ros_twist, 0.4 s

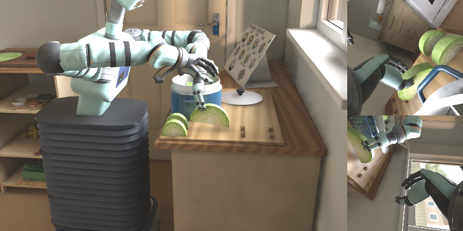R 519 -338 264, 76 0 -64, 22 94 26, 31, tips 13 18 105, 18 61 105, 3 62 106. L 477 -173 102, 26 0 -97, 1 100 0, 20, tips 13 -23 104, 17 -54 105, 3 -55 105. Base. Camera 578 -1464 589, -15 92 -37, 99 15 -3

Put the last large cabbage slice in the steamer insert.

right_twist: {linear: {x: 0.000, y: 0.000, z: 0.000}, angular: {x: 0.00, y: 0.00, z: 0.00}}
right_gripper: {position: 0.031}
right_thumb: {thumb_x: 0.000, thumb_y: 0.000, thumb_z: 0.000}
right_index: {index_x: 0.000, index_y: 0.000, index_z: 0.000}
right_middle: {middle_x: 0.000, middle_y: 0.000, middle_z: 0.000}
left_twist: {linear: {x: -0.001, y: 0.011, z: 0.172}, angular: {x: -0.01, y: 0.00, z: 0.17}}
left_gripper: {position: 0.005}
left_thumb: {thumb_x: 0.000, thumb_y: 0.000, thumb_z: 0.000}
left_index: {index_x: 0.000, index_y: 0.000, index_z: 0.000}
left_middle: {middle_x: 0.000, middle_y: 0.000, middle_z: 0.000}
cmd_vel: {linear: {x: 0.000, y: 0.000}, angular: {z: 0.000}}
